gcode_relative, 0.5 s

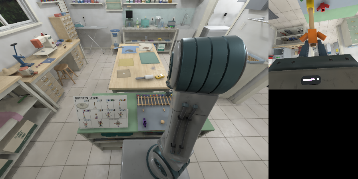R 372 -237 1113, -5 -71 -70, 100 -8 1, 25. Base. Camera 3 150 1605, 69 -1 -72, -1 -100 0

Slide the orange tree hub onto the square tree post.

G91 G1 X0.5 Y-0.1 Z-71.2 A0.0 B0.0 C0.0 S0.0
